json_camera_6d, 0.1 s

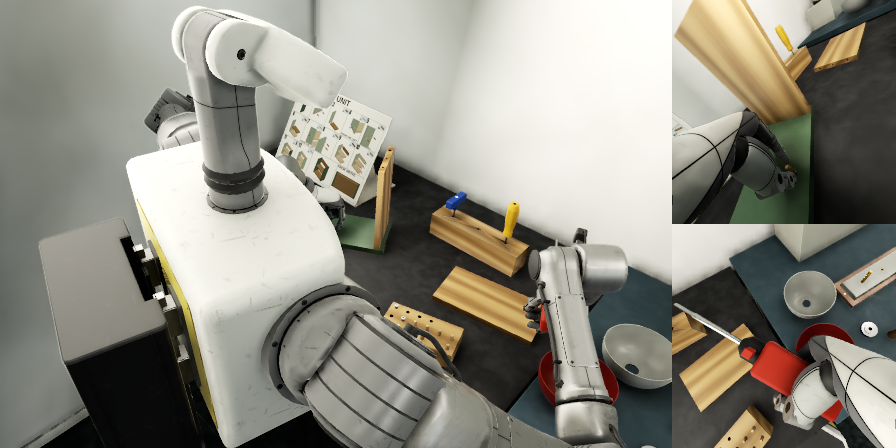R 398 178 1062, -57 27 78, 74 58 33, 0, tips 17 39 130, 23 57 131, 5 48 130, -11 56 129. L -12 13 1525, 7 79 61, -97 20 -14, 5, tips 16 -35 134, 17 -65 135, 7 -47 77, -11 -44 68. Base. Camera 1736, 0 -79 -61
{"right": {"position": [0.398, 0.178, 1.062], "rotation": [0.365, -0.765, 0.531, 0.740, 0.584, 0.334], "gripper": 0.000, "thumb": [0.017, 0.039, 0.130], "index": [0.023, 0.057, 0.131], "middle": [0.005, 0.048, 0.130], "ring": [-0.011, 0.056, 0.129]}, "left": {"position": [-0.012, 0.013, 1.525], "rotation": [0.234, 0.582, -0.779, -0.969, 0.201, -0.141], "gripper": 0.005, "thumb": [0.016, -0.035, 0.134], "index": [0.017, -0.065, 0.135], "middle": [0.007, -0.047, 0.077], "ring": [-0.011, -0.044, 0.068]}, "base": [0.000, 0.000, 0.000]}

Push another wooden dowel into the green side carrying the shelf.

{"right": {"position": [0.398, 0.177, 1.062], "rotation": [0.364, -0.766, 0.530, 0.742, 0.582, 0.333], "gripper": 0.000, "thumb": [0.011, 0.060, 0.123], "index": [0.021, 0.044, 0.126], "middle": [0.006, 0.047, 0.129], "ring": [-0.011, 0.054, 0.129]}, "left": {"position": [-0.012, 0.005, 1.518], "rotation": [0.234, 0.582, -0.779, -0.969, 0.201, -0.141], "gripper": 0.005, "thumb": [0.015, -0.035, 0.134], "index": [0.017, -0.066, 0.135], "middle": [0.007, -0.046, 0.078], "ring": [-0.011, -0.044, 0.071]}, "base": [0.000, 0.000, 0.000]}
